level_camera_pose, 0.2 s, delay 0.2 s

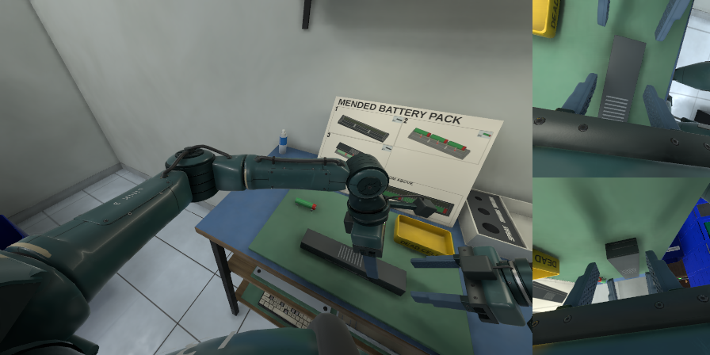R 310 410 182, -61 71 35, -49 1 -87, 65. L 234 400 223, 33 93 -19, -49 0 -87, 65. Base. Camera 466, 0 63 78, 100 0 0
R578603295439571535451501413065 L558600306533593481451500413065 B500500500

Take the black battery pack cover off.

R576609296439571536450501413063 L567606301532593481450500413065
